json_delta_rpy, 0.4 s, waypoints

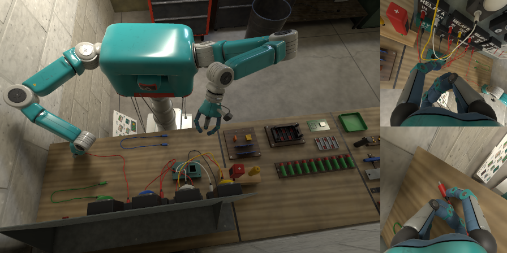R 399 -391 886, -8 -60 -79, 11 79 -61, 0, tips 0 22 80, 15 0 123, 0 -7 98, -15 0 123. L 424 249 1194, 58 -17 -80, 76 -24 60, 0, tips 0 -22 80, 15 0 123, 0 7 98, -15 0 123. Base. Camera 712 187 1860, -42 1 -91, 0 100 1

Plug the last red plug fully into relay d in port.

{"right": {"position": {"x": -0.2, "y": -5.4, "z": -7.7}, "rotation": {"roll": 0.0, "pitch": 0.2, "yaw": -1.4}, "thumb": {"thumb_x": 0.0, "thumb_y": 1.4, "thumb_z": 5.4}, "index": {"index_x": 0.4, "index_y": 0.0, "index_z": -0.2}, "middle": {"middle_x": 0.0, "middle_y": -10.0, "middle_z": -10.8}, "ring": {"ring_x": 0.1, "ring_y": 0.0, "ring_z": 0.0}}, "left": {"position": {"x": 0.2, "y": 0.1, "z": -0.1}, "thumb": {"thumb_x": 0.0, "thumb_y": -1.3, "thumb_z": 5.2}, "index": {"index_x": -0.1, "index_y": 0.0, "index_z": 0.0}, "middle": {"middle_x": 0.0, "middle_y": 9.3, "middle_z": -11.4}, "ring": {"ring_x": 0.1, "ring_y": 0.0, "ring_z": 0.0}}, "base": {"forward": 0.1, "left": 0.0, "turn_left": 0.0}}
